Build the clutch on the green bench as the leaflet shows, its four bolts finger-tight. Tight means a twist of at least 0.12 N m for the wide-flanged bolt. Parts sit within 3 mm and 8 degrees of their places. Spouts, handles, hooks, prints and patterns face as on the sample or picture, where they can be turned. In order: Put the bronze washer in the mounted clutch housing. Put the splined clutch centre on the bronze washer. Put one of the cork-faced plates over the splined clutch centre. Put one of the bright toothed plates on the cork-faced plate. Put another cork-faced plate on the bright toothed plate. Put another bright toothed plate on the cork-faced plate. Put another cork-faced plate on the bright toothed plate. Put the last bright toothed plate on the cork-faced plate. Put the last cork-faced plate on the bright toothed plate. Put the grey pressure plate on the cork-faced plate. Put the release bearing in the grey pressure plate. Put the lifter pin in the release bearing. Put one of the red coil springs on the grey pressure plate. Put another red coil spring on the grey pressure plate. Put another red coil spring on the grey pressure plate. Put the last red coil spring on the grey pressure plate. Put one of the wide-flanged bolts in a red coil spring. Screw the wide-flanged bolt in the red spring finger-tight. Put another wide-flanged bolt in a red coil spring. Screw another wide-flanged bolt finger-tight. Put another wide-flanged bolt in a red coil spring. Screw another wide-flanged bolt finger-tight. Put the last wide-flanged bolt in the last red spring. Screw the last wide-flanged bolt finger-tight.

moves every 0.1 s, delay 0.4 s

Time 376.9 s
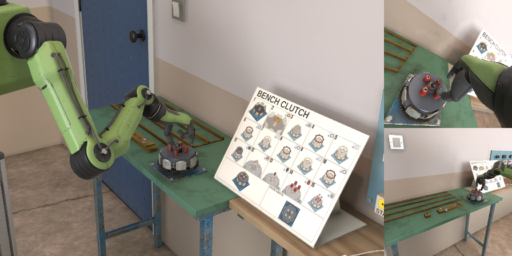C524 R495687651520598506593479531026t511518624i515575625m506543574r490540566e437662572

R500500484500504500500t501502500
R506500485501505500500t499500500
R511500493500505500500t498499500
R509500502
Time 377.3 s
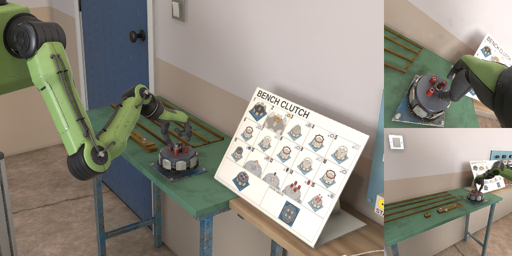C524 R492687654520598507591479536026t516518624i515575625m506543574r490540566e435665575

R502499509500499500500t499500500
R497499512500496500500
R496499515500495500500
R495500512500496500500
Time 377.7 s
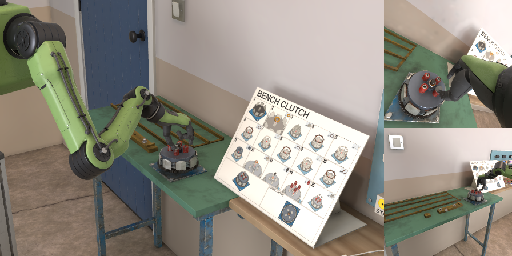C524 R495687649520598506593479530025t516519624i515575625m506543574r490540566e437661570

R492500503501497500500t507505500
R494500493501500500500t506506500
R500500484500503500500t502502500
R506500485500505500500t499500500
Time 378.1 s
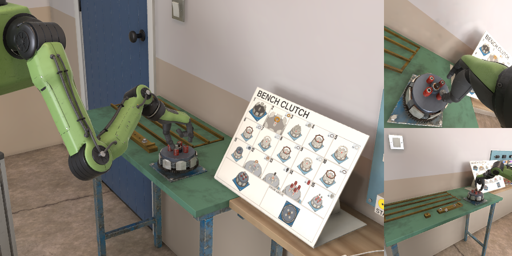C524 R494687654519598507592479534030t510514624i515575625m506543574r490540566e436665575

R511500493500505500500
R509500502
R502499509500499500500
R497499512500496500500
